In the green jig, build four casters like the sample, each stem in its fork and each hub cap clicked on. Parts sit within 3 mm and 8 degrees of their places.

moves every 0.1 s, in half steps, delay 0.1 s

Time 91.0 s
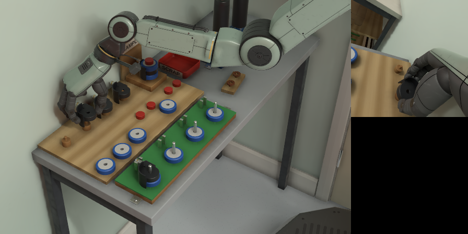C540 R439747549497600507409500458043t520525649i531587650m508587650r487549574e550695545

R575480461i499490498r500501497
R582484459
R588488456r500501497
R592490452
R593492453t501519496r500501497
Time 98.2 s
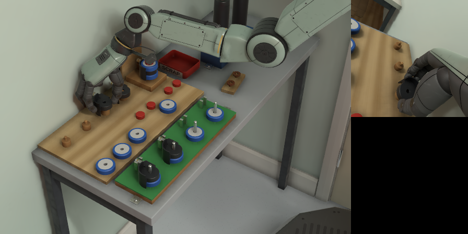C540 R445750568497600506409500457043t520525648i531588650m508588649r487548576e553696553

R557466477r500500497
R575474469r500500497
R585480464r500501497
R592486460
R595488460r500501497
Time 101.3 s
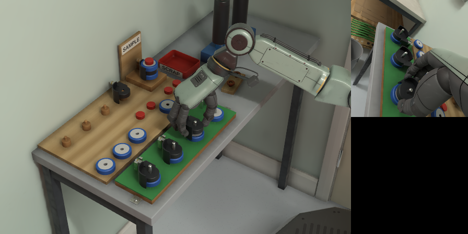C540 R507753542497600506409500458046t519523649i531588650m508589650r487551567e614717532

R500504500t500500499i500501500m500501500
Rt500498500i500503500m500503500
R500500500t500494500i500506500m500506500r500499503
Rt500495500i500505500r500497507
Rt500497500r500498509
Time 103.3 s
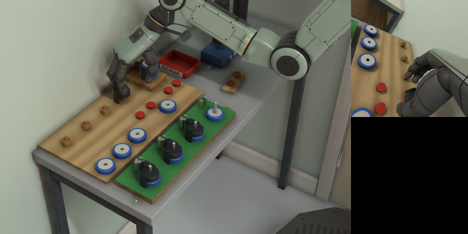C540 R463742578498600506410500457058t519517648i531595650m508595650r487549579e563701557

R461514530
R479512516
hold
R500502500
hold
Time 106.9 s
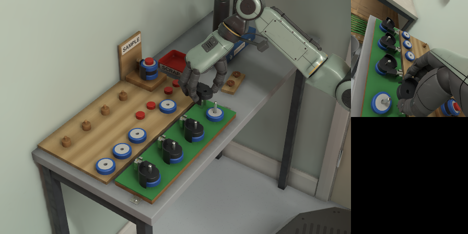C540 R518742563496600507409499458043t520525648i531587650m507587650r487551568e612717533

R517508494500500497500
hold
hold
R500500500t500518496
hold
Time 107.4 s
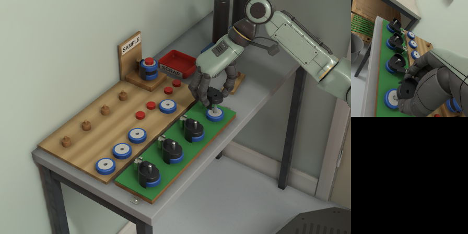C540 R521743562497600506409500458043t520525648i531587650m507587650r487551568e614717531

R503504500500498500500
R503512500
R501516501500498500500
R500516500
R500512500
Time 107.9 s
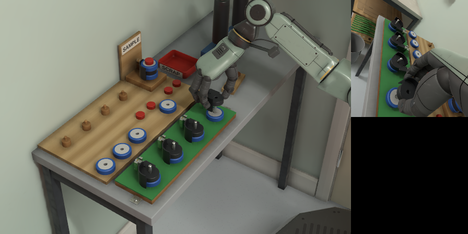C540 R522745562497600506410500456043t519524648i531586650m507587650r487551568e615717531

hold
hold
hold
R500512500
R500526500t500514498i499493499m501493498
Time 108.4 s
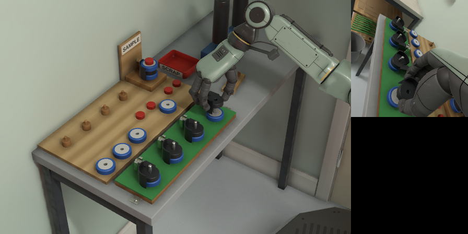C540 R521748562497600506410500456043t519524648i531586650m507587650r487551568e615717531

R500530500t500505500i500498500m500498500
R500526500t500499500i500501500m499500500
R500518500m499501500
R500510500i500501500
R500504500t500500499i500501500m500501500
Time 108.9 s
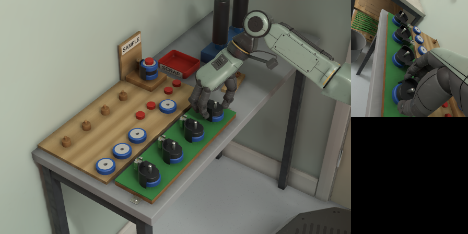C540 R521754562497600506410500456047t519522649i531588650m507589650r487551568e617717529

Rt500498500i500503500m500503500
Rt500494500i500506500m501506500r500499503
Rr500498507
Rt500497500r500497508
R500492500i499501500r500498507e500492500
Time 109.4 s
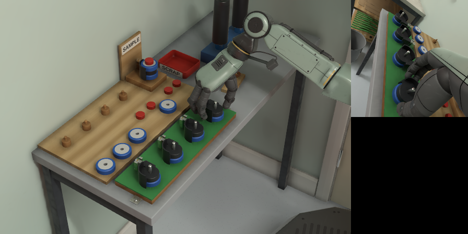C540 R521754562497600506410500456058t519517648i531594650m508595650r487549574e617717529

R500478500r500499505e500478500
R500462500e500464500
R500452500r500500502e499458501
R500448500e499458501
R500454500e499460501
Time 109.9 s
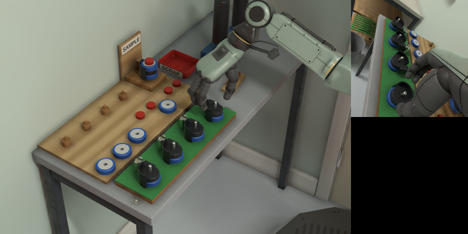C540 R522743562497600506410500456058t519517648i530594650m508595650r487548579e617708530

R500460500e500460500
R500462500e500460500
R500462500e500460500
R500470500e501460499
R500484500e503470497
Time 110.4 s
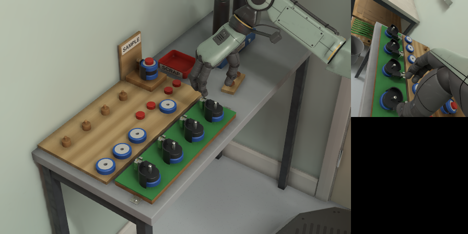C540 R522733562497600506410500456058t519517648i530594650m508595650r487548580e617697530

hold
hold
hold
hold
R475504482500506500500t501501500m500499500
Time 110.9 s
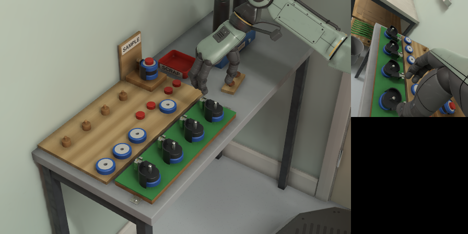C540 R522732562497600506410500456058t519517648i530594650m508595650r487548580e617695529

R451508465500514500500t501503500i500499500
R441508458499524501500t501507500i500497500m500497499r500501498
R442510460497534503500t500501500i501500500m500499500r500501500
R443510461497536503500i500501500r500500501
R445508459499536501500m500501500
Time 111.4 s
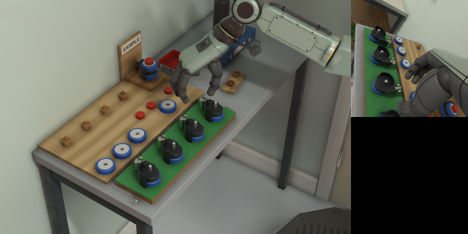C540 R507735552499600506402500480054t520520648i531593650m508593650r487549579e615695532

R445508459499538501500
R443508461497538503500
R443508461499538504500
R445510462499536504500
R446510461499536501500
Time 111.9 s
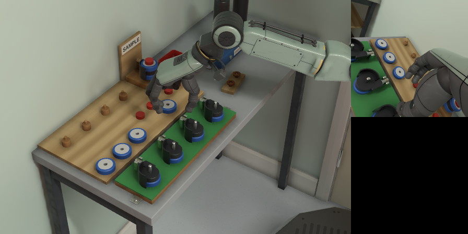C540 R491738541500600505401499516055t519519648i530594650m508594650r487548580e607695533

R446510461499538501500
R445510462497538503500
R445510462497536503500
R445508462499536501500
R446510461497536500500
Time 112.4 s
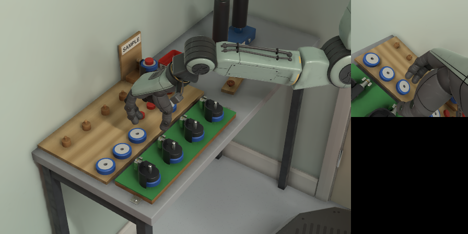C540 R476741531500600503413499550055t519519648i530594650m508594650r487548580e589693529

R446510461497536500500
R446510464499536501500
R446512464499536501500
R448512462499536501500
R449512464499532501500
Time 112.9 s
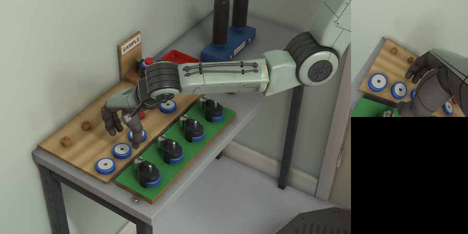C540 R461744520500600501436499577055t519519648i530594650m508594650r487548580e567684520

R454512468499528501500
R461510472499520501500
R470512480499512501500
R481510488
R493504493
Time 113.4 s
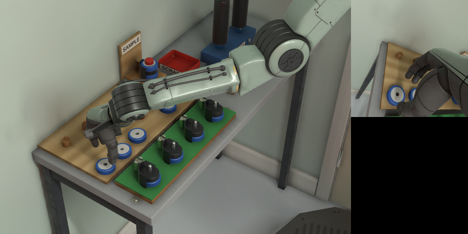C540 R451748513500600501450499587055t519519648i530594650m508594650r487548580e550672513

hold
hold
hold
R501520501499500499500
R501540501
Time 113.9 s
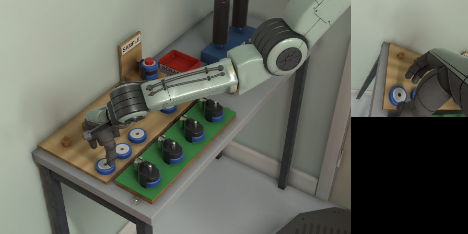C540 R451750513500600500450500586055t519519648i530594650m508594650r487548580e550672513

R499544501
R499538499
R500526500
R500514500t500502500i500498500m500499500
R500506500t500505500i500495500m500495500
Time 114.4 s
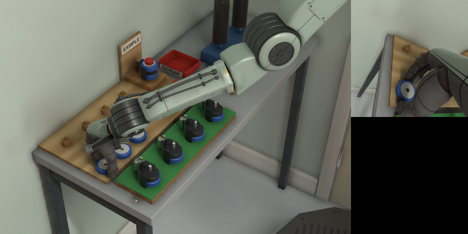C540 R451759513500600500450500587055t519519648i530594650m508594650r487548580e545668512

R500504500
Rt500504500i500495500m500496500
Rt500503500i500495500m500496500
Rt500503500i500495500m500496500
Rt500498500i500501500m500496500
R500496500t500504500i500498500m500499500r500500499
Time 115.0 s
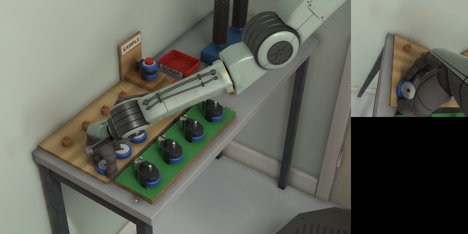C540 R451759513500600500450500587044t519523649i531587650m508587650r487548580e545667512

R500476500500502500500t501512498i500495499m500497499r500500497
R504456498500504500500t501520496i499491498m500494498r500500496
R525450491500516500500t501519496i499491498m500492497r500500496
R547454481500528500500t501519496i499489498m500490497r500500496
R559462475501532499500r500500497
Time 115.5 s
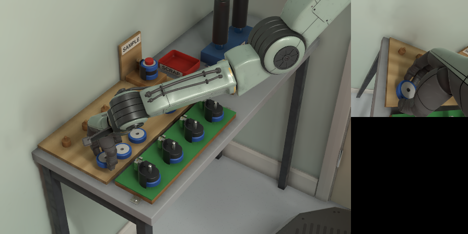C540 R454750512500600500458500591041t520526648i531586650m508586650r487548576e552673512

R561470475501532499500r500500497
R563474477501532499500r500501497
R564480475500532497500
R561486475499530499500r500501497
R554492477501526499500
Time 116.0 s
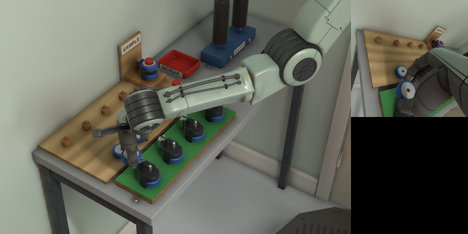C540 R471742505499600500487500599041t519525648i531586650m508586649r487549571e560677509

R540500483500518497500r500501497
R527506489500510497500
R513504495
Rt502519496r500501499
R500500500
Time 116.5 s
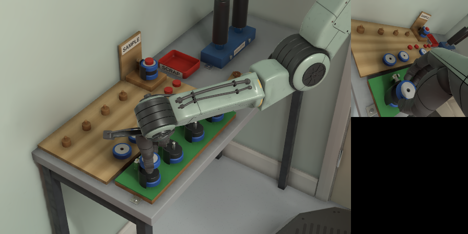C540 R479742501500600500498500600041t520525648i531586650m508586649r487551568e562678508

hold
hold
R500504503
R499508504
R500508503
R500508500
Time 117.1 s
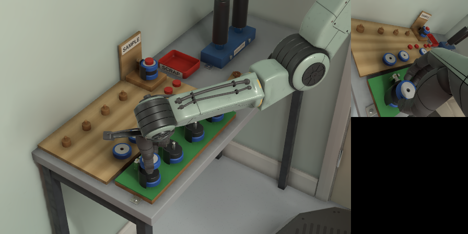C540 R479743502500600500498500600041t520525648i531586650m508586649r487551567e561678508

R500512500
R500514500
R500510500
hold
hold
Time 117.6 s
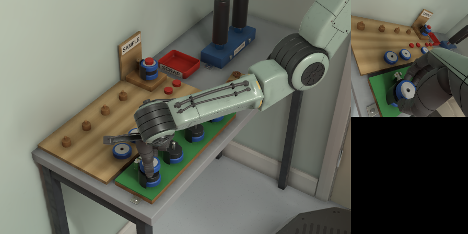C540 R479746502500600500498500600041t520525648i531586650m508586649r487551567e561678508

R501510501t501514497i499492498m500493498
R501520501t500505499i500497499m500498499
R500520500t500499500i500501500m500501500
R499512499
R500506500i500501500m500501500
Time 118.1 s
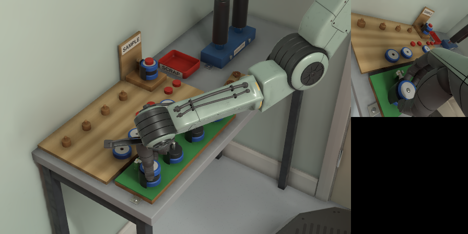C540 R479750502500600500498500600044t520523648i531587650m508587650r487551567e560678507

Rt500499500i500501500m500501500
Rt500497500i500503500m500503500
Rt500494500i500507500m500506500r500499504
Rt500495500i499506500r500498506
R500488500t500498500i499503500r500499506
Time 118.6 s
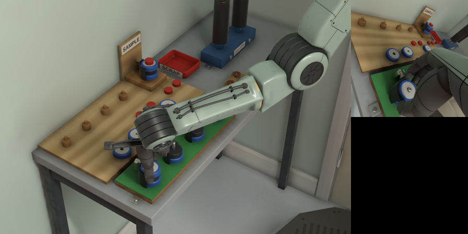C540 R479750502500600500498500600055t519518648i531593650m508593650r487550570e560678508

R500466500r500499507
R492458512500496500500r500499506
R473470538500488500500r500499505
R454488561500484500500
R440500576500480500500
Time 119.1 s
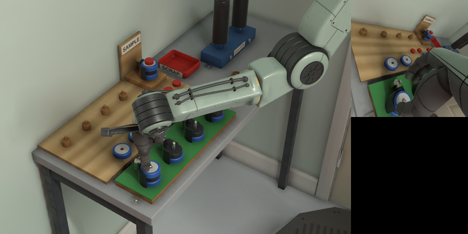C540 R474743509500600500490500600056t519518648i530594650m508594650r487549579e560678511

R439510577500478500500r500500501
R446514570500480503500
R459518555500484503500
R473518535501490501500
R485514519
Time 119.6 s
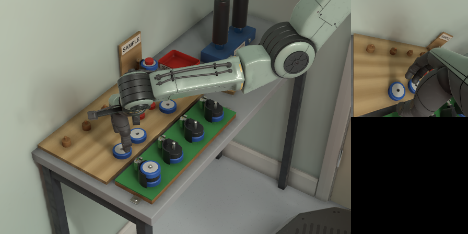C540 R461747526501600500474500597056t519518648i530594650m508594650r487549580e555677518

R493506507
R499502501
hold
hold
R500520500
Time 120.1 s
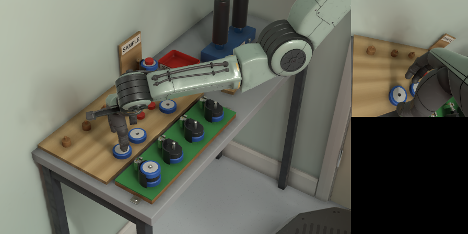C540 R460748527500600500474500597056t519518648i530594650m508594650r487549580e555676518

R500540500
R500544500
R500538500
R500526500
R500516500t500502500i500498500m500499500
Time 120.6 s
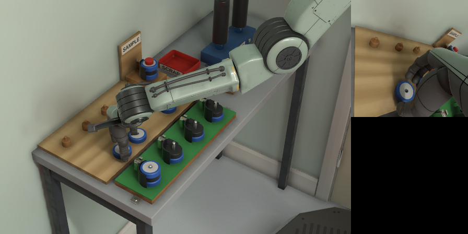C540 R460758527500600500474500597056t519518648i530594650m508594650r487549580e551674518

R500508500t500505500i500495500m500495500
R500504500
Rt500504500i500495500m500495500
Rt500504500i500495500m500495500
Ri500495500m500495500
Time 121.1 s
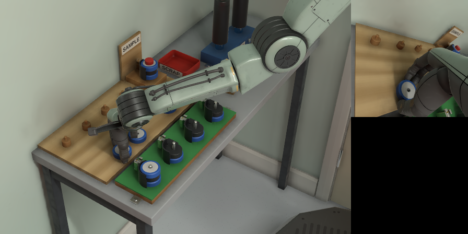C540 R460759527500600500474500597045t520523649i530587650m508588650r487549580e551673518

Rt500499500i500495500m500501500
R500496500t500505499i500499499m500499499r500500499
R500476500t501513498i500496499m500495498r500500497
R506456500499502501500t502520496i499493498m500491497r500500496
R531456496500508500500i499491499m500491498
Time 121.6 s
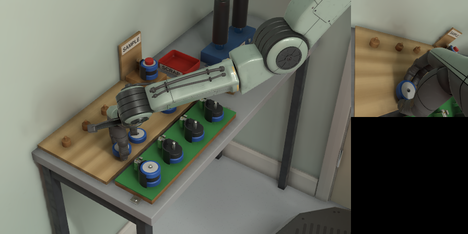C540 R460754527500600500475500597042t520525648i531585650m508587649r487549577e554676518

R559462492500512500500t501518496i499490498m500490497r500500497
R575466487500514500500m500490498r500500497
R587466486501518499500r500500497
R593468485500520497500r500501497
R586476487500520497500r500501497
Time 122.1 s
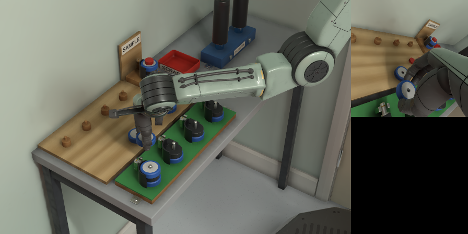C540 R481744524499600500490500599041t520525648i531585650m509586650r487549572e571686520

R572484490501516499500
R551494493501510499500r500501497
R532502495
R515504498500502497500
Rr500501498
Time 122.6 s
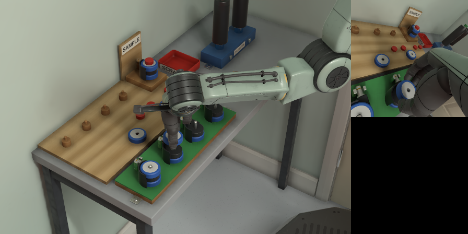C540 R494742522499600500498500600041t520525648i531585650m509586650r487550569e580689520

hold
hold
R500502503
R500506503
R500508503
R500510503
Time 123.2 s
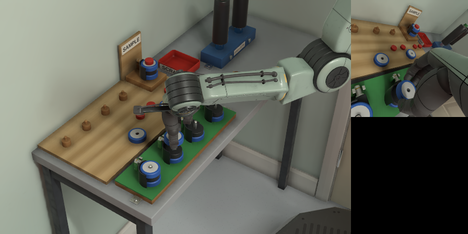C540 R494743522500600500498500600041t520525648i531585650m509586650r487551567e579689521

R501512501
R500514500
R500510500
hold
hold
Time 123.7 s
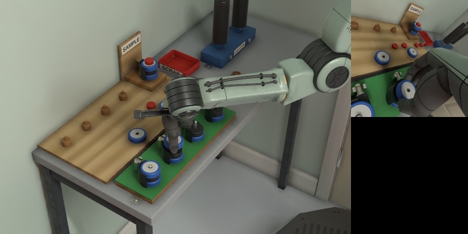C540 R494746522500600500498500600041t520525648i531585650m509586650r487551567e580689521

hold
R500510500t501509499i499495499m500495499
R500520500t500501500i500499500m500499500
R500518500t500499500i500501500m500501500
R500512500
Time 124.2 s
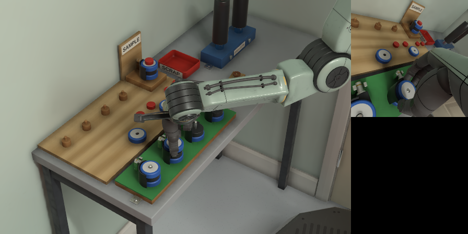C540 R494749522500600500498500600044t520523649i531585650m509587650r487551567e580689521

R500506500t500500499i500501500m500501500
Ri500501500m500501500
Rt500496500i500506500m500506500r500500501
Rt500494501i500507500m500506500r500498506
Rt500495501r500497508
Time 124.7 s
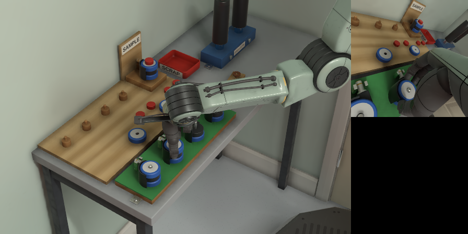C540 R494750522500600500498500600053t519520648i531591650m509593650r487551569e580689521

R500488500t500499500r500497508
R500464500t500501500r500499506
R488458510r500500504
R463472531r500501503
R438490549500502500500
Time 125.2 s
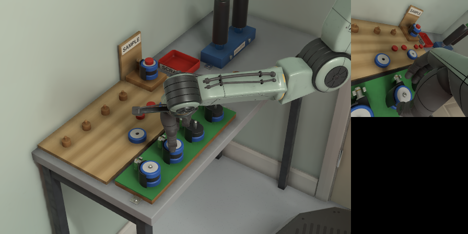C540 R490743525500600500498500600056t519518649i531593650m509594650r487548579e577688521

R423502559r500500501
R423510559
R434514553500502500500
R451516541
R467518527
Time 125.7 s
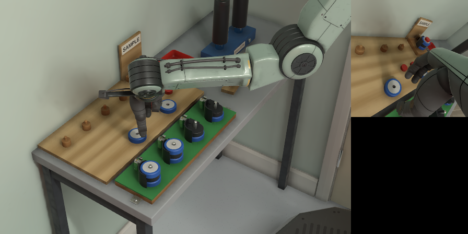C540 R472746540501600500500500600056t519519649i531593650m509594650r487548580e560680524

R482514513
R493506504
hold
hold
R500520500
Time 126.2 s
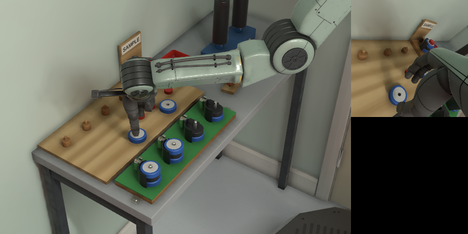C540 R469748542500600500500500600056t519519649i531593650m509594650r487548580e558679524

R499540501
R499544501
R500538500
R500526500
R500514500t500502500i499498500m500498500
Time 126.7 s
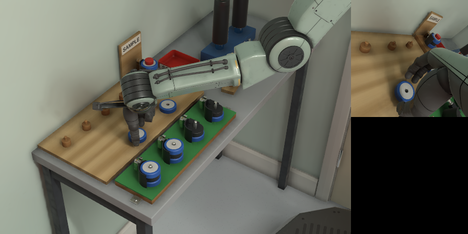C540 R469758542500600500500500600056t519519649i531593650m509594650r487548580e555677524

R500508500t500505500i499495500m500495500
Rt500505500m500495500
Rt500505500i500495500m500495500
R500500500t500504500i500495500m500494500
Rt500504500i500495500
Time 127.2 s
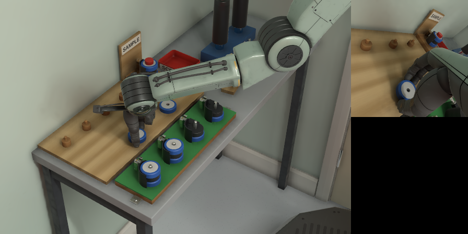C540 R469759542500600500500500600044t520524649i530587650m509588650r487548580e555677524

Rt500501500i500499500m500499500
R500496500t500508498i500498499m499497498r500500499
R500480500t501516497i500495499m499494498r500500496
R506462500t501520496i499491498m499491497
R527460500r500500496
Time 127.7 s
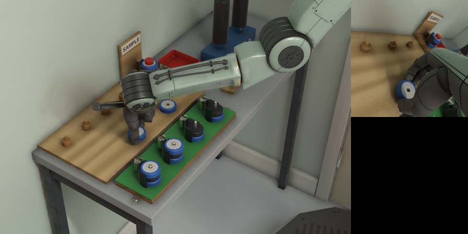C540 R469755542500600500500500600041t520526648i531586650m508587650r487548576e557679524

R551468501t501519496i499490498m500489497r500500497
R565470501r500500497
R576470500500498500500r500501497
R585472500r500501497
R589474501
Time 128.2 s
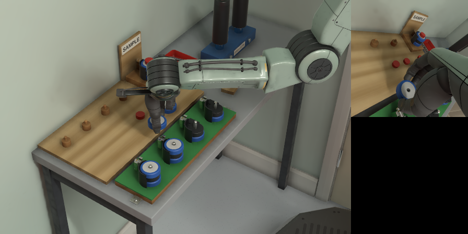C540 R488746542499600500499500600041t519526648i531585650m508587650r487549572e578689526

R586476501r500501497
R576484500
R564492499501498499500
R544500500r500501498
R527504500
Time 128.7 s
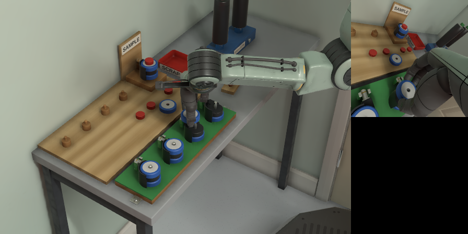C540 R506742542499600500498500600041t519526648i531585650m508587650r487550568e596694529

R511502500
hold
hold
hold
R500504503
R499508504
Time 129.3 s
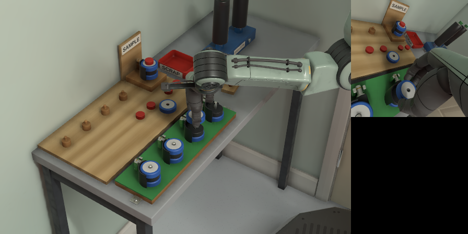C540 R508742542500600500498500600041t519526648i531585650m508587650r487551567e597694529

R500510503
R500510500
R500512500
R500514500
hold
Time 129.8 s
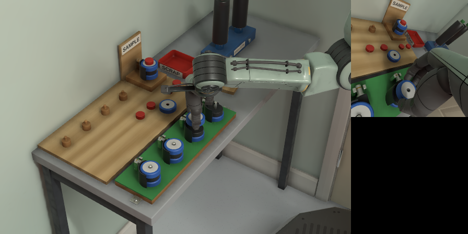C540 R508745543500600500498500600041t519526648i531585650m508587650r487551567e597694529

hold
R500500500
hold
R500502500t501514497i499493499m500492498
R500512500t500505499i500498499m500497499
R500520500t500499500i500501500m500501500
